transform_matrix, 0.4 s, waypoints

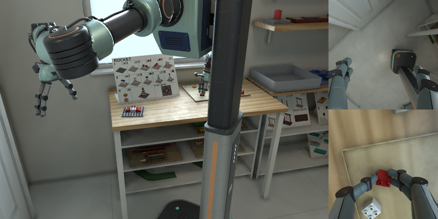R 222 -645 33, 18 7 -98, 59 -81 5, 23, tips 0 -20 145, 12 17 145, -12 23 147. L 367 395 336, 0 0 -100, 0 -100 0, 126, tips 0 75 145, 12 -74 147, -12 -74 147. Base. Camera -362 973 717, 43 -79 -43, -88 -47 -1
right matrix: 0.790 0.587 0.178 0.222 0.584 -0.808 0.070 -0.645 0.184 0.049 -0.982 0.033; gripper: 0.023; thumb: 0.000 -0.020 0.145; index: 0.012 0.017 0.145; middle: -0.012 0.023 0.147
left matrix: 1.000 0.000 -0.002 0.367 0.000 -1.000 0.000 0.395 -0.002 0.000 -1.000 0.336; gripper: 0.126; thumb: 0.000 0.075 0.145; index: 0.012 -0.074 0.147; middle: -0.012 -0.074 0.147
base: 0.000 0.000 0.000

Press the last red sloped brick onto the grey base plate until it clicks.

right matrix: 0.737 0.652 0.180 0.239 0.653 -0.755 0.062 -0.616 0.176 0.072 -0.982 0.054; gripper: 0.000; thumb: 0.000 -0.001 0.137; index: 0.012 0.004 0.141; middle: -0.012 0.002 0.140
left matrix: 1.000 0.000 -0.002 0.368 0.000 -1.000 0.000 0.395 -0.002 0.000 -1.000 0.336
